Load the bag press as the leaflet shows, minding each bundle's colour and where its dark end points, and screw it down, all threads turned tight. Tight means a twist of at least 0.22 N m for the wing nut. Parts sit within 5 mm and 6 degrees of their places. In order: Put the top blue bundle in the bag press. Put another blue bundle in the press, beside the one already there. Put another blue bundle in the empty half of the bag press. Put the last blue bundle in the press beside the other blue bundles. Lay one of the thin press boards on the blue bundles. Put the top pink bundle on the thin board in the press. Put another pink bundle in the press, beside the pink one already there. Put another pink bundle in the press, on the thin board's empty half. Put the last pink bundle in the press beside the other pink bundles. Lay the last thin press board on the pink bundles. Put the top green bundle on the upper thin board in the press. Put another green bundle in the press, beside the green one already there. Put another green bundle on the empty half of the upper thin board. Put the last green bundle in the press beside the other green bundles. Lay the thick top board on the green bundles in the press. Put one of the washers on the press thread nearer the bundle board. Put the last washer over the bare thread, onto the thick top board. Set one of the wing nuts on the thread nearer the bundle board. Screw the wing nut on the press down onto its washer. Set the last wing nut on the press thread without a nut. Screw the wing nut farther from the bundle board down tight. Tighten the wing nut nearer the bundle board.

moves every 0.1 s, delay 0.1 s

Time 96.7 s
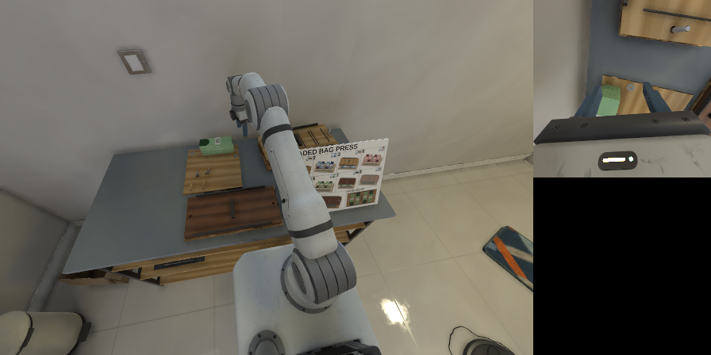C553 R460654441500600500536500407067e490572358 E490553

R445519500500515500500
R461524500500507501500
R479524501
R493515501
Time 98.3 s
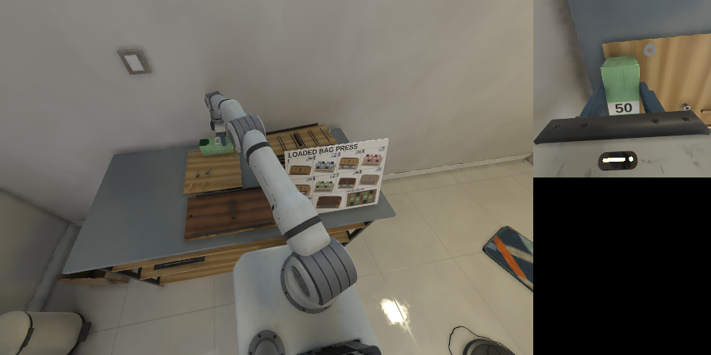C553 R440671442500600500516500401052e481590361 E490553

hold
hold
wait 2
R500489500
R501476500
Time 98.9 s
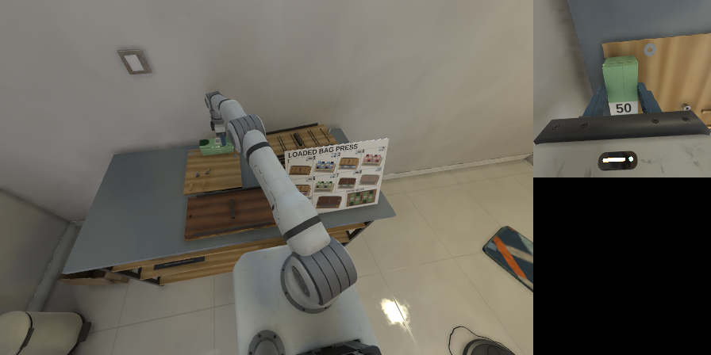C553 R440670441500600500516500401049e481590360 E490553

R505461500500500500500
R512454499500498500500
R526455500500489500500
R541463501500477500500
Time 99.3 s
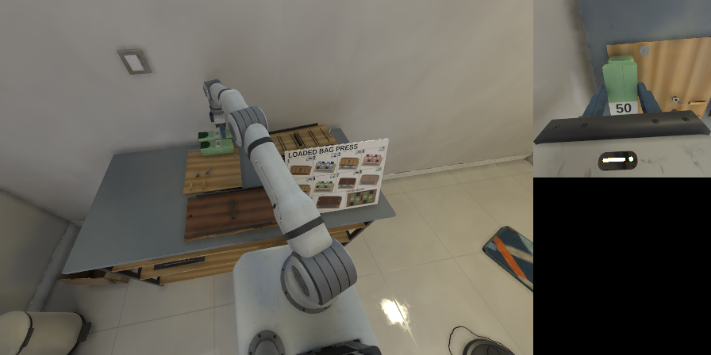C553 R443655441500600501518501402049e483583359 E490553

R553477501500464500500
R556489501500455500500
R555497501500450499500
R553499501500448499500
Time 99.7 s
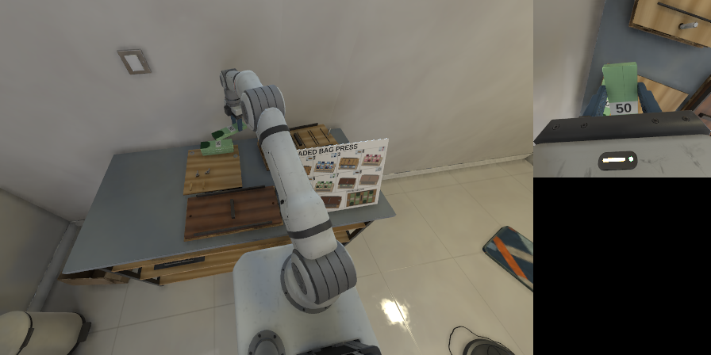C553 R466647442500600501571501430049e496565357 E490553

R552500501500448499500
R553500501500448500500
R556501501500450500500
R558505501500453499500
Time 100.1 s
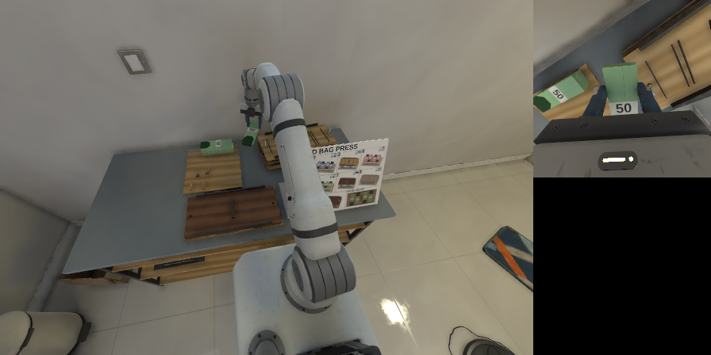C553 R487648442499600501600501493049e507559356 E490553

R553515501500466499500
R542527501500480500500
R524532500499492500500
R510528499
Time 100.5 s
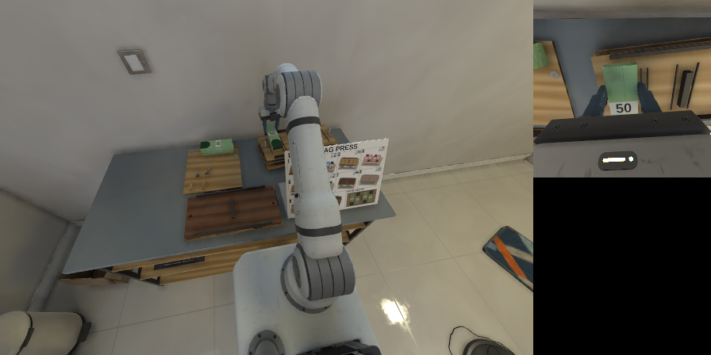C553 R504655442499600500596501526049e514558357 E490553

R501515500
R500506500
hold
hold
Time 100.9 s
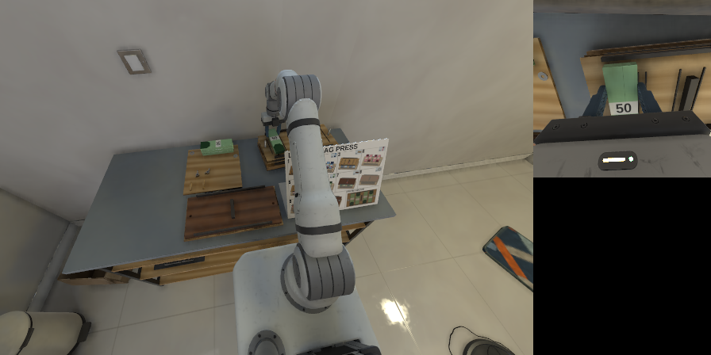C553 R505661442500600500596500527049e515562359 E490553

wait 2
R500503500
R500508500
R500512500
R500511500
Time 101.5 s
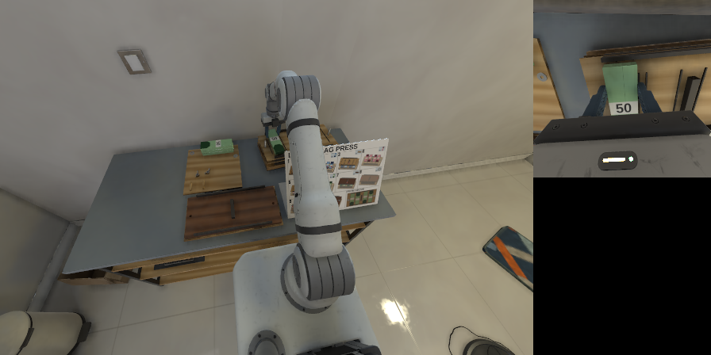C553 R505663442500600500596500527049e515563360 E490553

R500508499
R500505499500500500512
hold
hold
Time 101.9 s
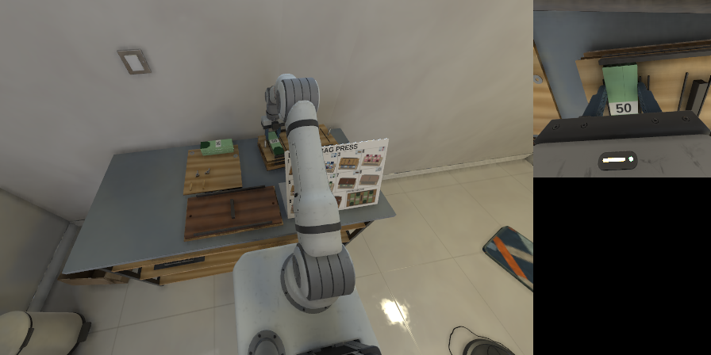C553 R505666442500600500596500527053e515564361 E490553

hold
hold
hold
R500489500
R498477500
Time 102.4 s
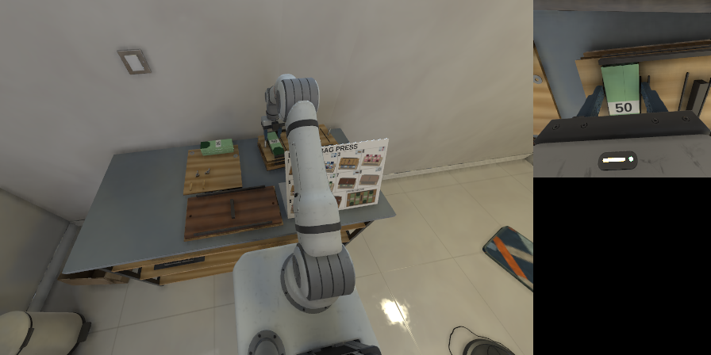C553 R505665442500600500596500527061e515563360 E490553

R484469500
R466472499500497500505
R448480499500482500500
R441488498500465500500
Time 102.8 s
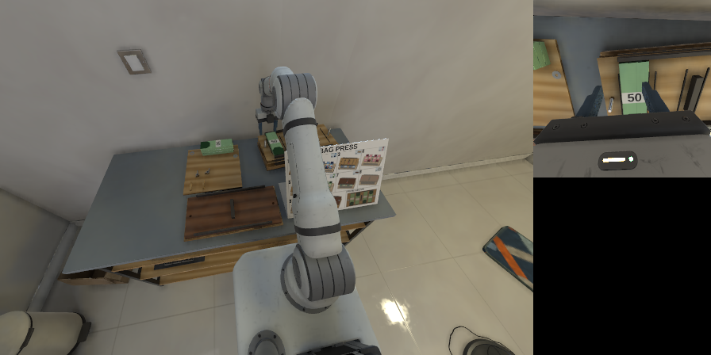C553 R493654442500600500594500535066e509560358 E490553

R439494497500452500500
R441497498500448500500
R443500498500446500500
R444503498500446500500
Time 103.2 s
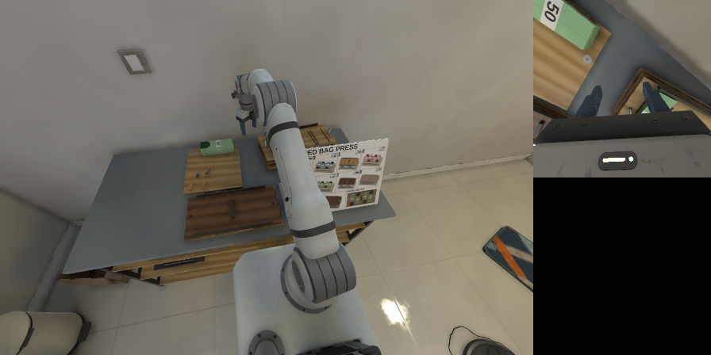C553 R472653442500600500558500582066e500564358 E490553

R441507498500448500500
R440512498501453501500
R444523498501467501500
R452531498500483500500
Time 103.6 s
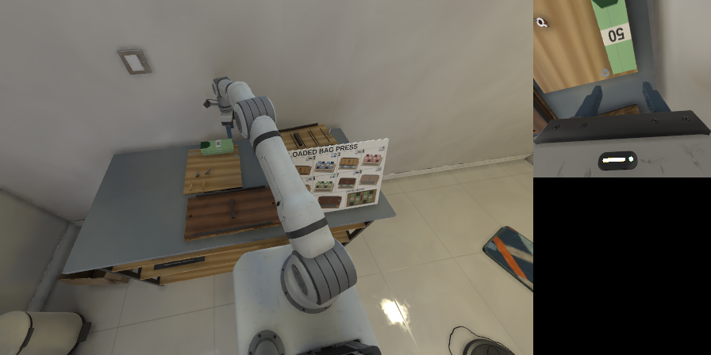C553 R446658441500600500489500599066e485579359 E490553

R469534499500494500500
R484530500
R496516500
R499506500
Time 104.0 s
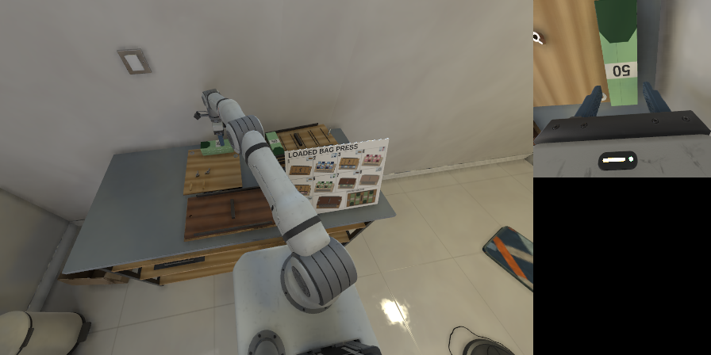C553 R437669441500600500483500599066e479592360 E490553

hold
hold
hold
R500505500
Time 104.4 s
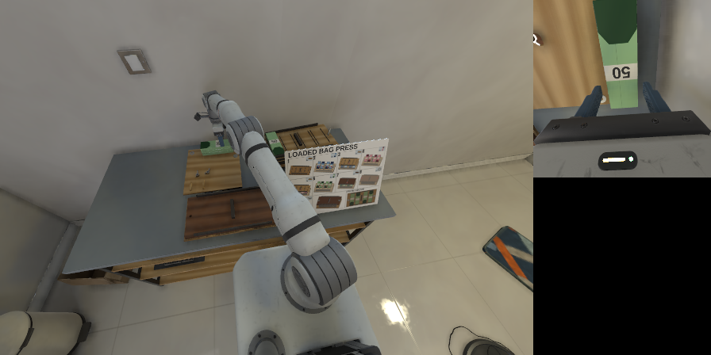C553 R437670441500600500484500599066e480592360 E490553

R500510500
R500513500
R500511500500500500482
R500508500
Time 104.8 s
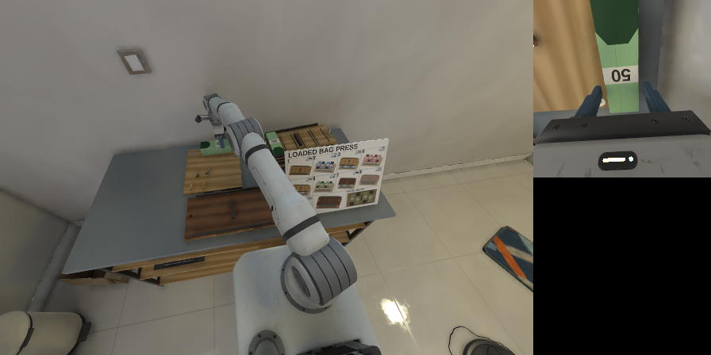C553 R437674441500600500484500599066e479594361 E490553

R500504500
R500502500
hold
hold
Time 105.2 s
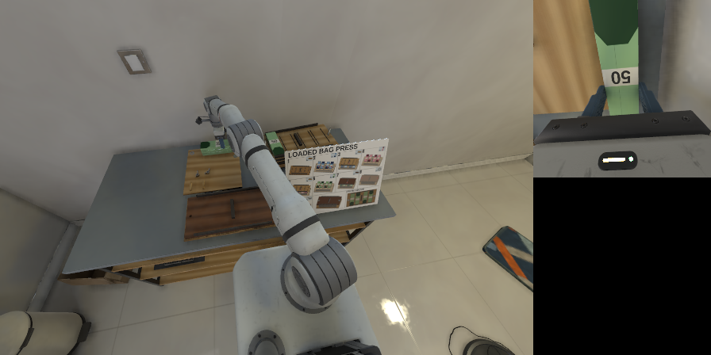C553 R437675441500600500484500599050e479595361 E490553

hold
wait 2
R500489499
R501476499
R507461499
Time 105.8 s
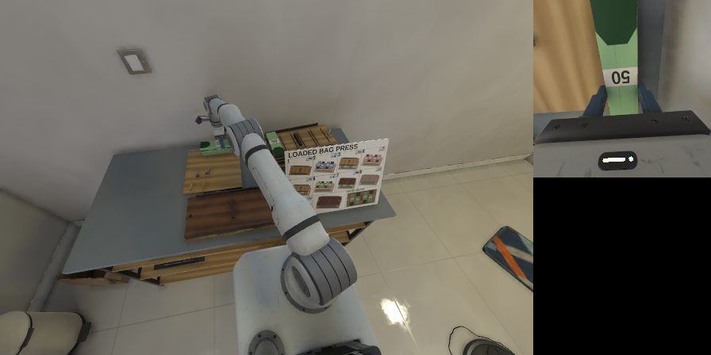C553 R438671441500600500484500599050e480592360 E490553

R517456498500501500500
R534460496500505500500
R548468494500511500500
R558478493500520500500
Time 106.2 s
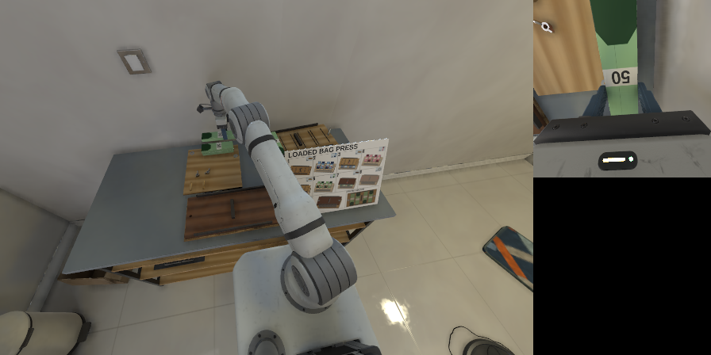C553 R449656439500600500490500600050e487574357 E490553

R560486492499529500500
R561493491499535500500
R562496492500538500500
R563498492500540500500
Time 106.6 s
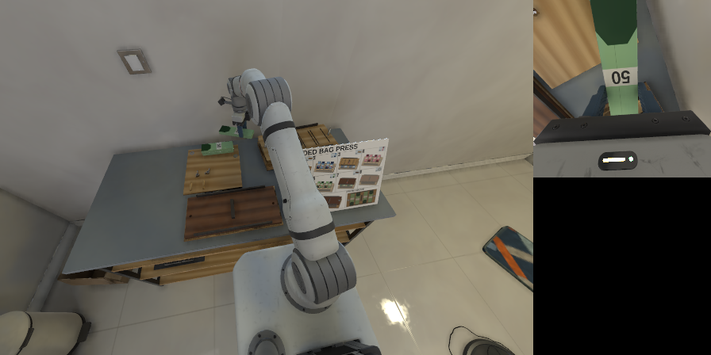C553 R474652436500600500535500594050e500558354 E490553

R563499492499541500500
R563500492499541500500
R563500492500539499500
R562502492500536499500
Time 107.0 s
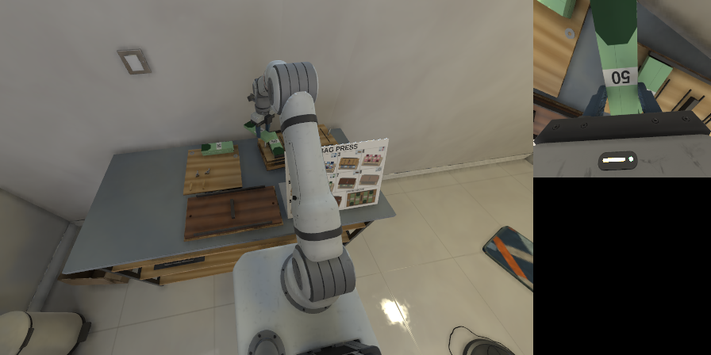C553 R496653433499600500575500566050e509552352 E490553

R561504492500532500500
R560509492500524500500
R555513493500515500500
R540517495500507500500
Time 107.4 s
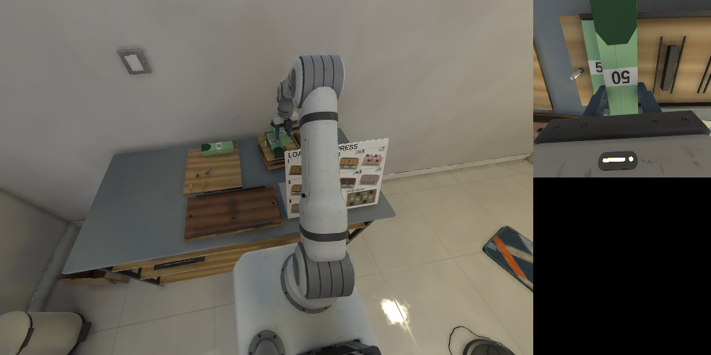C553 R522656430500600501596500529050e524548351 E490553

R523519497
R509513499500500499500
R503505499
hold
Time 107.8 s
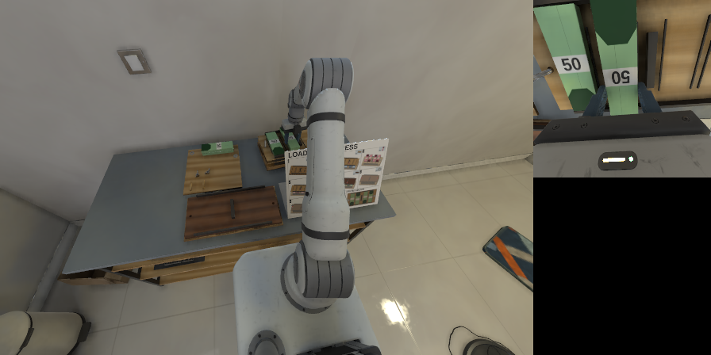C553 R529661429500600500596500527050e527550352 E490553

hold
R499504500
R499509499
R499512499
R500510499
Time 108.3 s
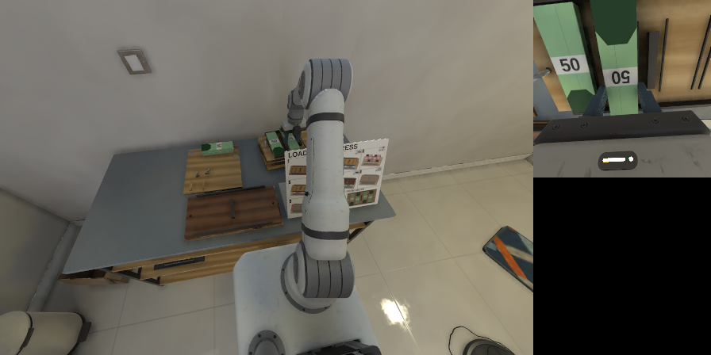C553 R528664428500600500596500527050e527551353 E490553

R500507500
R500504500500500500511
R500502500
R500501500
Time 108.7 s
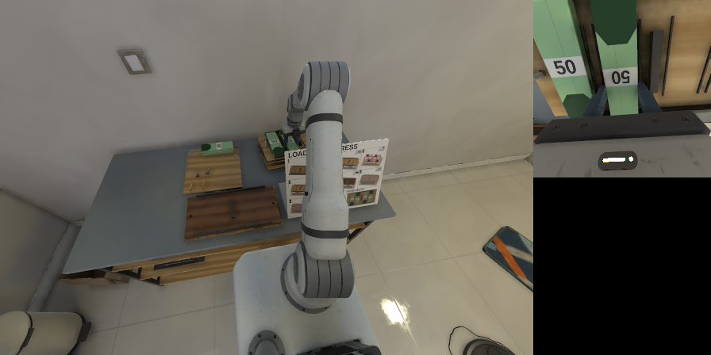C553 R528666428500600500596500527050e527552354 E490553

hold
hold
hold
R500488499
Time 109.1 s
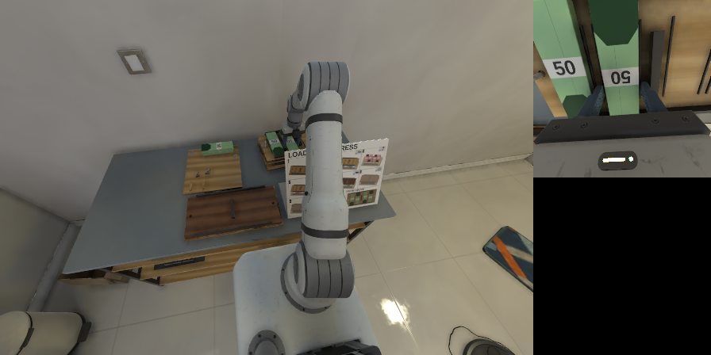C553 R528667429500600500596500527061e527552354 E490553

R497477500
R485469502
R469470504500502500506
R452477506500512500500
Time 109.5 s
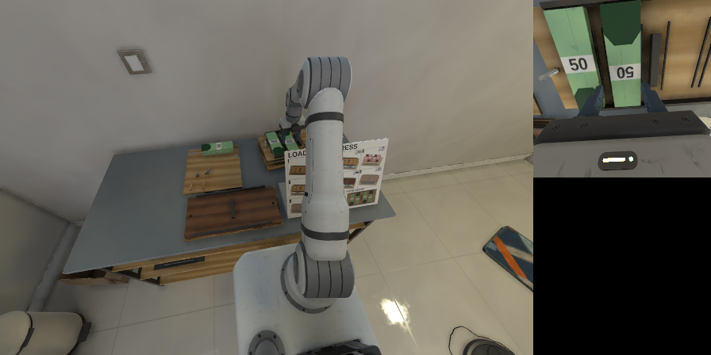C553 R523657429500600500596500527061e524548351 E490553

R441485507500523500500
R436493508500534501500
R436496509500540501500
R436498508500545501500
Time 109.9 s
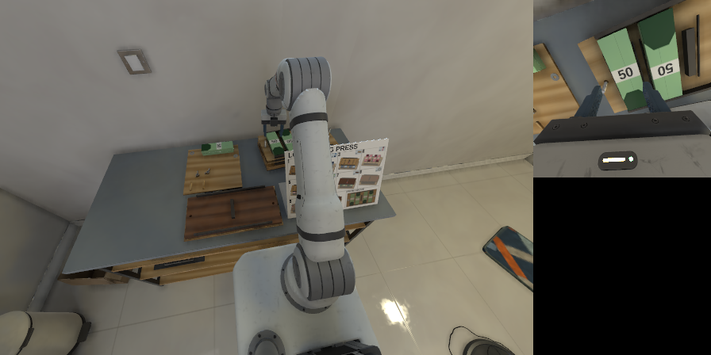C553 R499652433500600500599500485067e512550351 E490553

R436500508500548500500
R435500508500549500500
R436501508500549501500
R436503508500547501500
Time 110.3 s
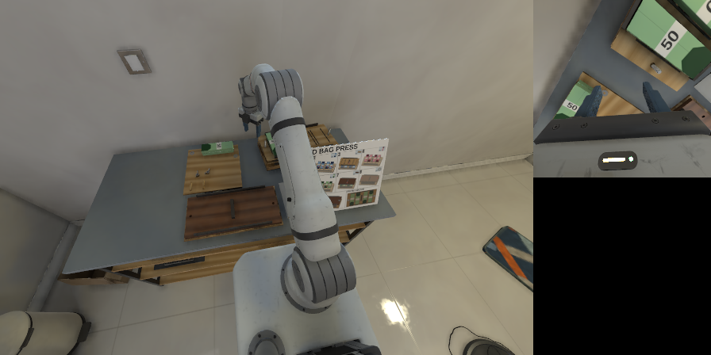C553 R473652436501600500569500427067e499559354 E490553

R437506508500544501500
R438514508500537500500
R442522507500530500500
R451534506500518501500
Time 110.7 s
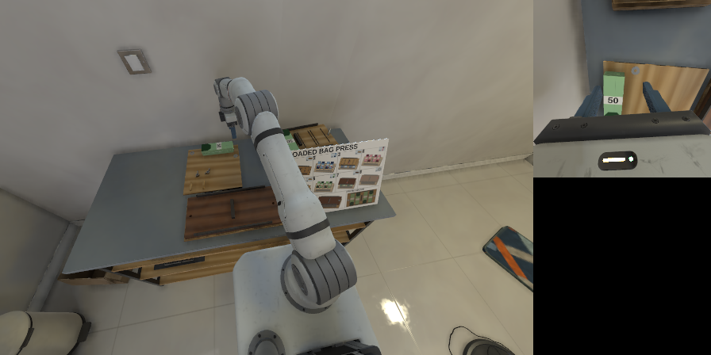C553 R451656439501600499527499404067e489570357 E490553

R462542505
R478540503
R490532502
R498517501501500500500
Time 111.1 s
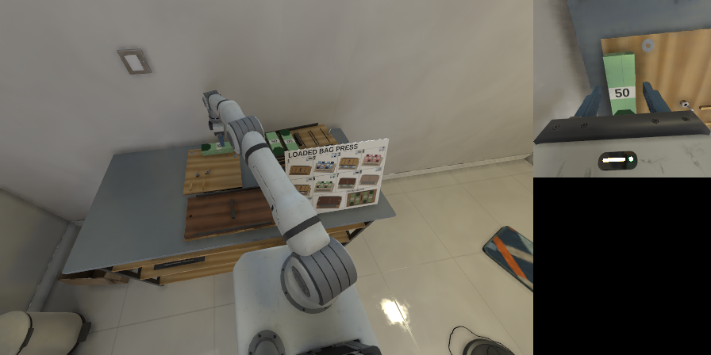C553 R438671441500600499516499401067e480592360 E490553

hold
hold
hold
R500500500
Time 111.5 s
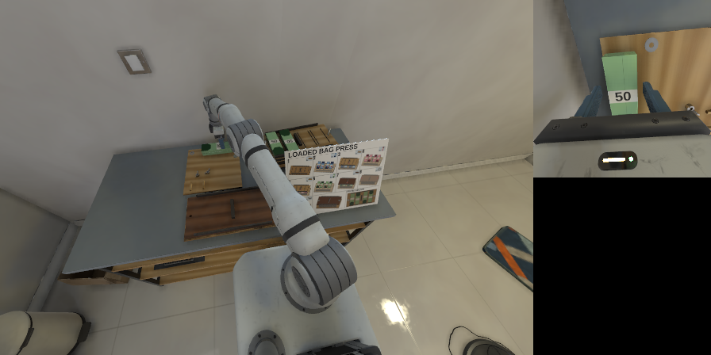C553 R437674441500600500516500401067e479594361 E490553

R500503500
R500508500
R501512500
R501512500
R500509500500500500481
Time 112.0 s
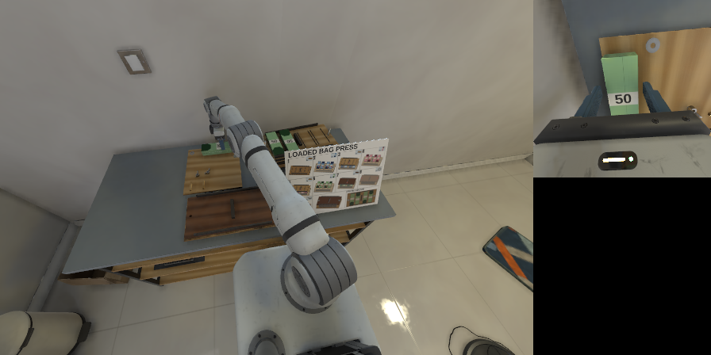C553 R438677441500600500516500401067e479597361 E490553

R500506500
hold
hold
hold
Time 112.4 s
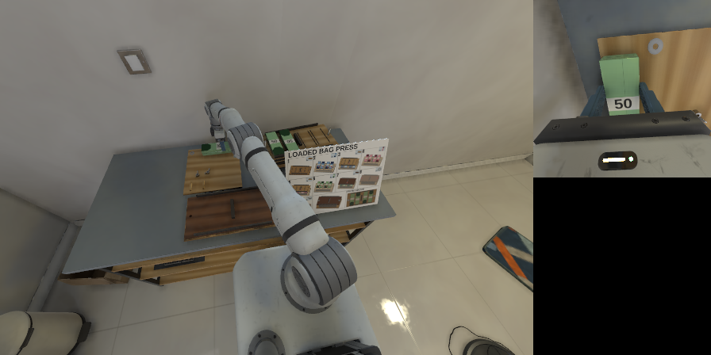C553 R437679441500600500516500401051e479598361 E490553

hold
hold
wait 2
R500489499
R501476500
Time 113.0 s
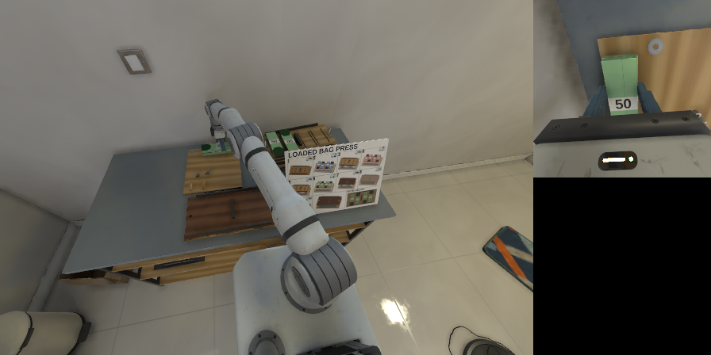C553 R438679441500600500516500401049e479597361 E490553

R506459501
R515452501500499500500
R531451503500496500500
R546458504500491500500
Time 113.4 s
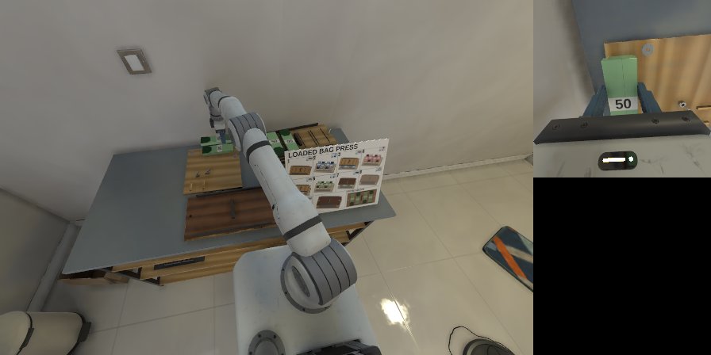C553 R441664441500600500517500402049e481588360 E490553

R559471507500483500500
R564482507500474500500
R567491507500468500500
R568495507500464500500
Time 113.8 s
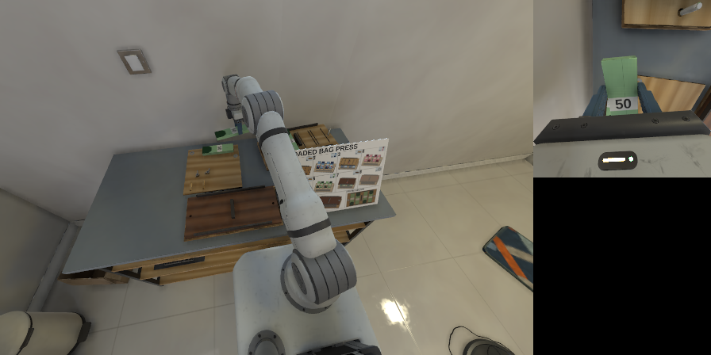C553 R468653444500600500548500413049e496569359 E490553

R568498507500462500500
R568499507500460500500
R568500507500459499500
R568499507500459499500
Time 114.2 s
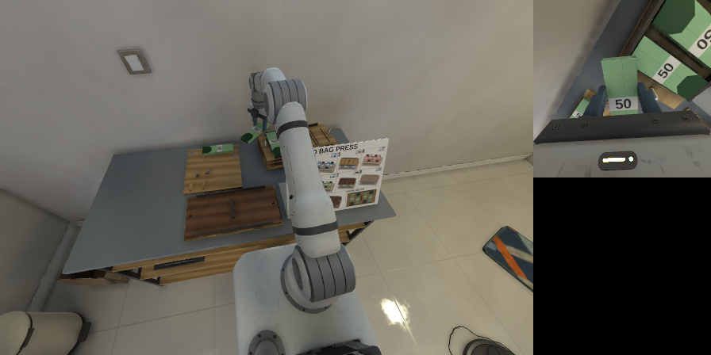C553 R495653447499600500587501450049e510564360 E490553

R567500507500460499500
R567500507500462500500
R568502507500465500500
R567503507500468499500
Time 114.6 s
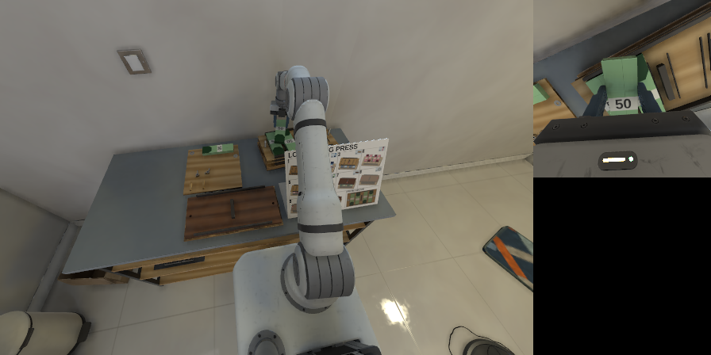C553 R522653450499600500600501501049e524564362 E490553

R566508506500475499500
R561512506500483499500
R546519504500491500500
R527520503
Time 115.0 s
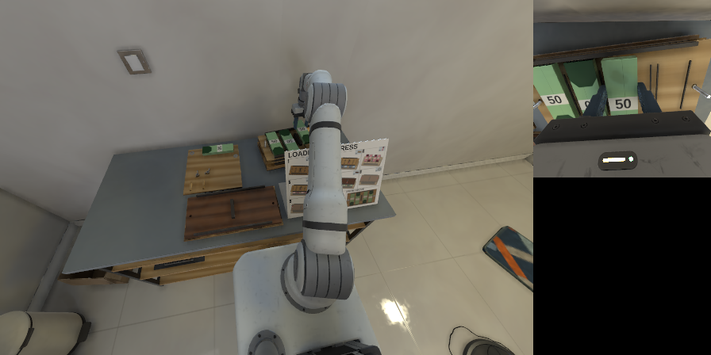C553 R546658452500600500596500527049e535570364 E490553

R511514501
hold
hold
hold
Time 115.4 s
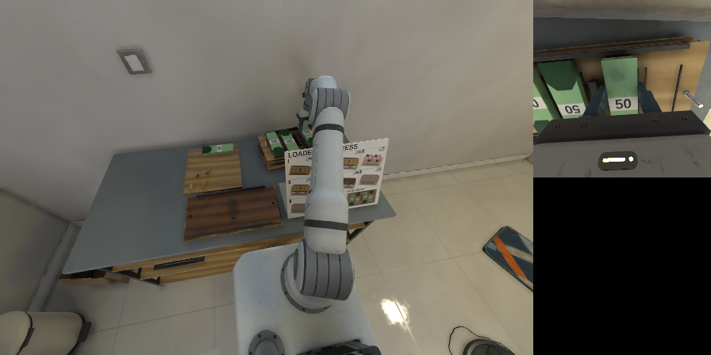C553 R549661452500600500596500527049e537572365 E490553

hold
R500504500
R499508500
R499511500
R500509500
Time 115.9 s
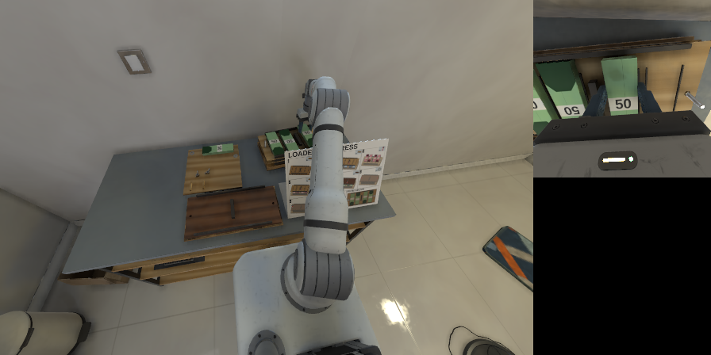C553 R549664452500600500596500527049e537573365 E490553

R500506499
R500504499500500500512
R500502500
R500501500
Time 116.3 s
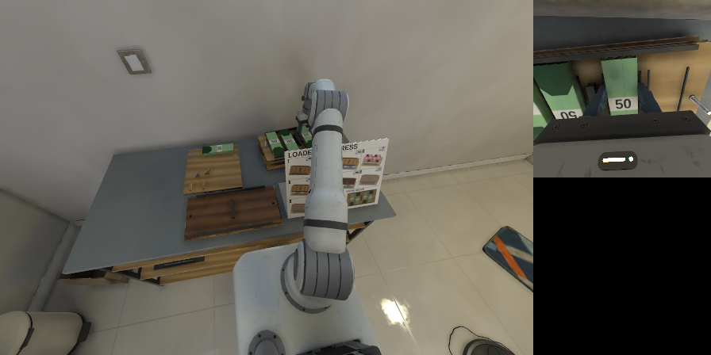C553 R549666452500600500596500527053e537574366 E490553

hold
hold
hold
R500489500
R497477500
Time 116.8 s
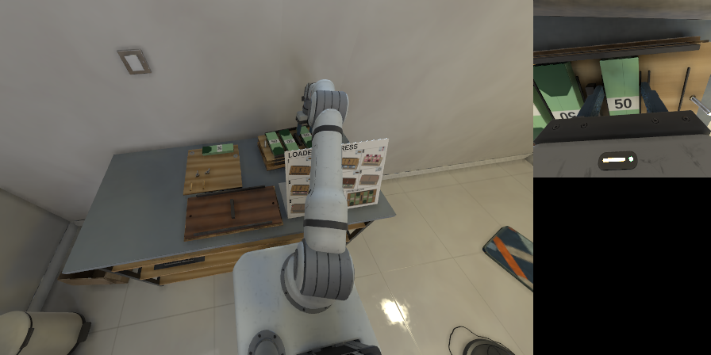C553 R549666452500600500596500527061e537574366 E490553

R483468498
R465468496500499500506
R446476494500491500500
R437485493500482500500
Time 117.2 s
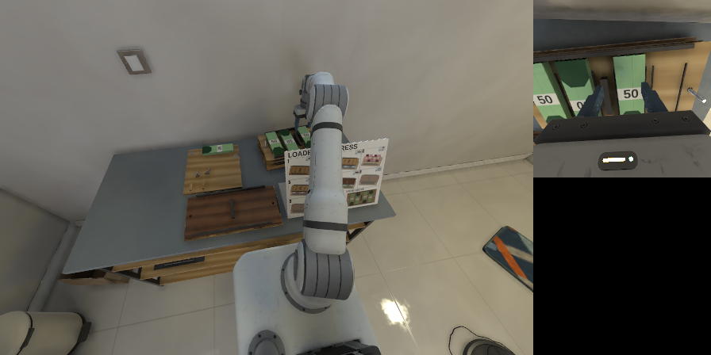C553 R540655451500600500596500528061e531566363 E490553

R431493492500474500500
R430497492500471500500
R430498492500468500500
R431500492500466500500
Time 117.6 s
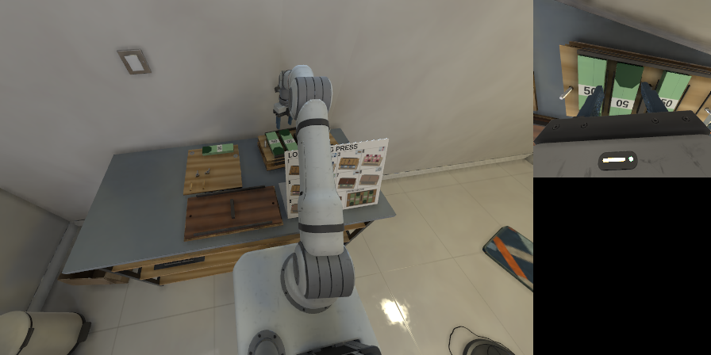C553 R516652449500600500583500556061e520563361 E490553

R431500493500464500500
R430500492500464500500
R430500492500464500500
R431500493500465500500
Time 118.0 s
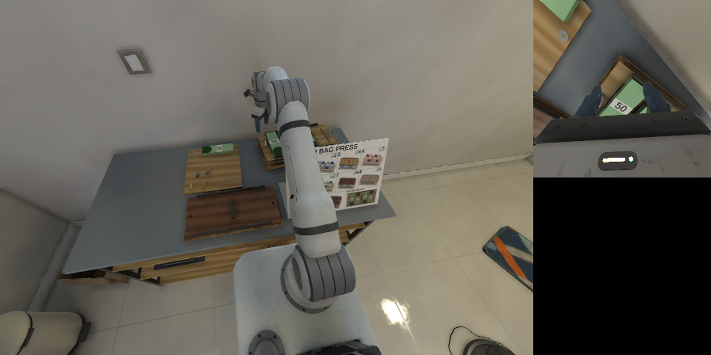C553 R488652446500600500547500588067e506564359 E490553

R431503493500467501500
R432508493500470501500
R434518492500475500500
R439528493500480500500
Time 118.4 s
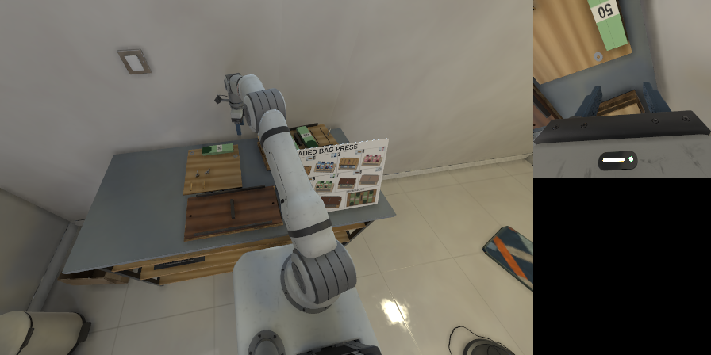C553 R457654443500600500498500600067e489575359 E490553

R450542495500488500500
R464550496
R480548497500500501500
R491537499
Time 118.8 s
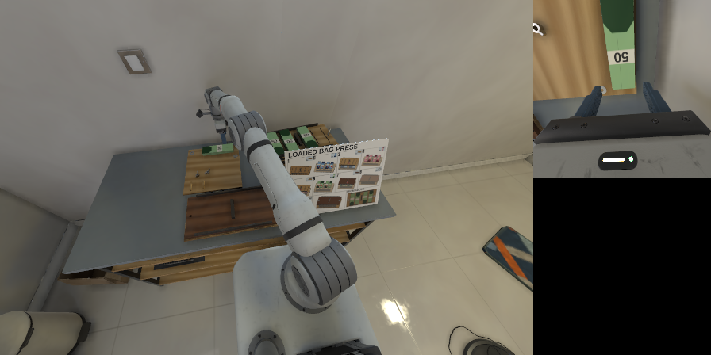C553 R440668441501600500483500599067e481590360 E490553

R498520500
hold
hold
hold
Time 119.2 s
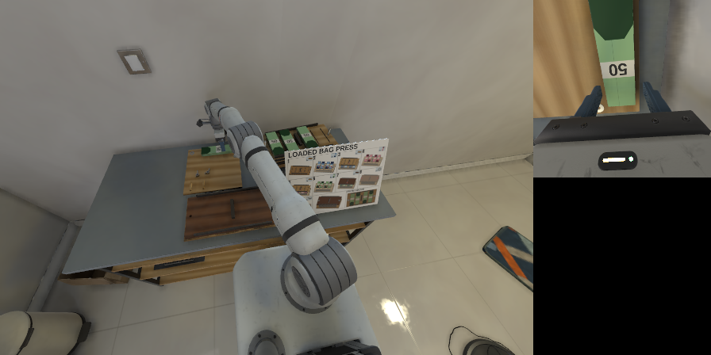C553 R437679441500600500484500599067e479597361 E490553

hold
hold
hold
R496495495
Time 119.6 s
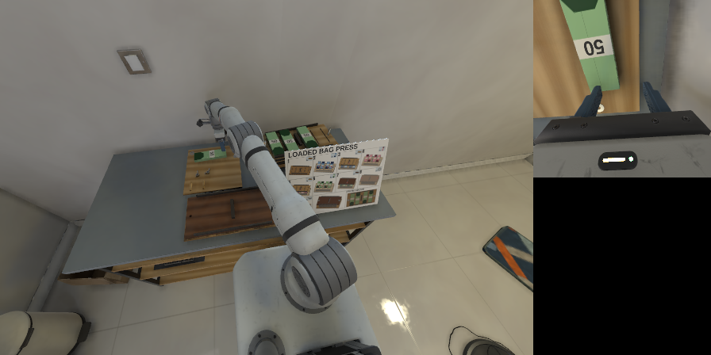C553 R437678441500600500484500599067e479596361 E490553

R491492489500499500500
R483492481500496500500
R480498477500495500500
R482504479500496500500
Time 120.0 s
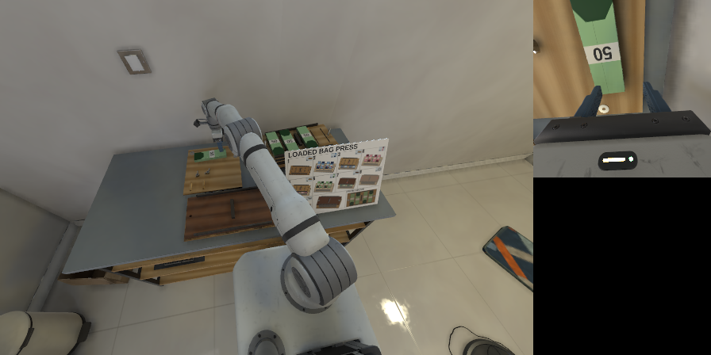C553 R434676437500600500482500598067e477592359 E490553

R488507486500498500500
R495506493
hold
hold
